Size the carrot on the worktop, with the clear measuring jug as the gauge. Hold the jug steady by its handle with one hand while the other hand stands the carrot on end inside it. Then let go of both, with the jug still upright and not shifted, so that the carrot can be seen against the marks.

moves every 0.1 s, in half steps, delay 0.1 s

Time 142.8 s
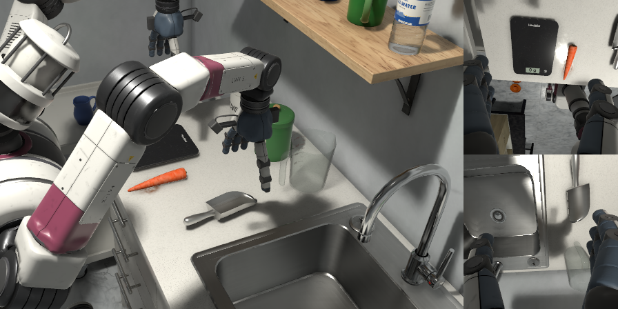C537 R517684477500600500457500590126t500425645i523574647m500574647r477574647e469609415 L465672569500600500543500410126t500576645i523426647m500426647r477426647e387628567

hold
Li500498499r500498499
Li500490495r500490495
Li500486493r500486493
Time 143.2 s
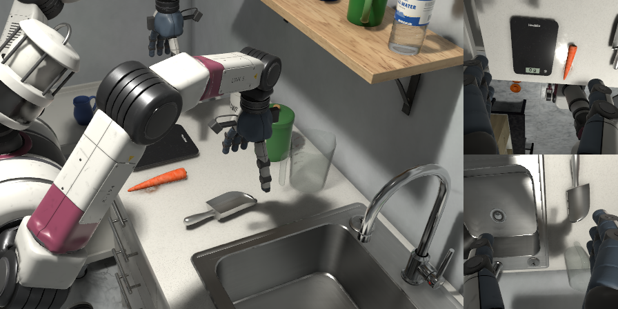C537 R517684477500600500457500590126t500425645i523574647m500574647r477574647e469609415 L465672569500600500543500410126t500576645i523423645m500426647r477423645e387628567

Li500481489r500481489
Li500485491r500485491
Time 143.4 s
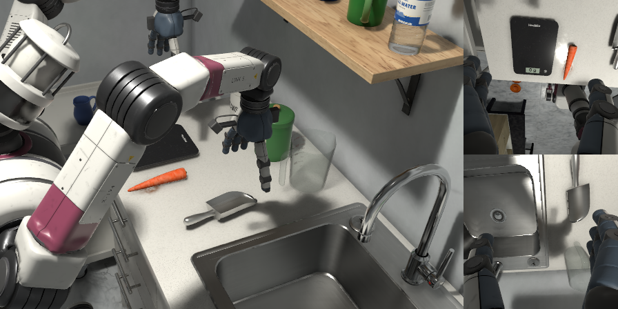C537 R517684477500600500457500590126t500425645i523574647m500574647r477574647e469609415 L465671569500600500543500410126t500576645i523412640m500426647r477412640e387628567

Li500488492r500488492
Li500491493r500491493
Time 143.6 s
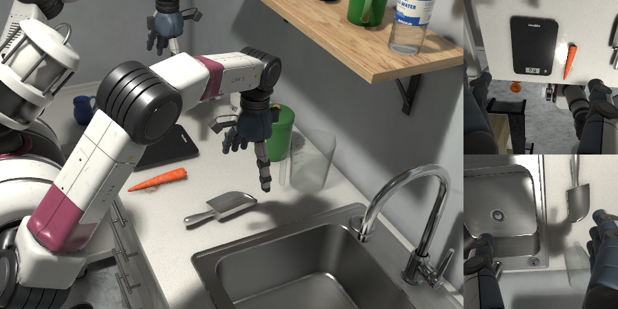C537 R517684477500600500457500590126t500425645i523574647m500574647r477574647e469609415 L465671569500600500543500410126t500576645i523403634m500426647r477403634e387628567

hold
Rt500501500i500499500m500499500r500499500 Lt500499500m500501500
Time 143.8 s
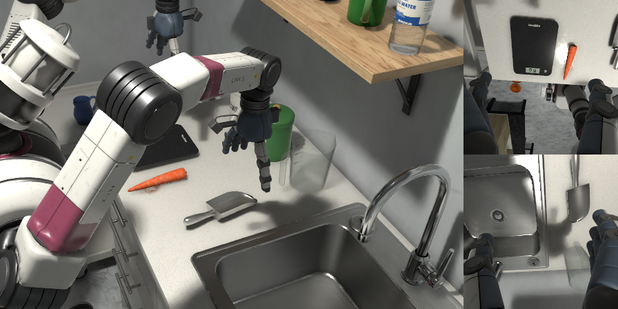C537 R517684477500600500457500590126t500425645i523574647m500574647r477574647e469609415 L465671569500600500543500410126t500576645i523399630m500426647r477399630e387628567

R499502502502504501500t500509500i500491500m500491500r500491500 L500496500t500491500m500509500
R498504506506508500500t500512500i500488500m500488500r500488500 L501490498t500488500m500512500
